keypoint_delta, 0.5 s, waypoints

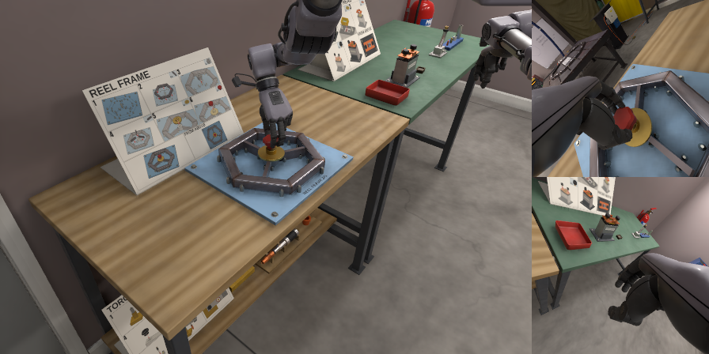R 675 500 1131, 1 100 0, 18 0 98, 36, tips 15 21 124, 23 73 125, 5 73 126, -11 40 66, -27 38 59. L 19 600 947, 1 100 1, -40 0 92, 38, tips 14 -21 124, 23 -75 125, 5 -74 125, -12 -43 55, -28 -40 51. Base. Camera 1546, 0 62 79, 100 -1 0

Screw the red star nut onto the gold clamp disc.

R500500500499500495501500504t500500500i499500500m500500500r500500500l500500500 L500501499495500510504500490t500507500i500493500m500493500r500500500l500500500 B500500500
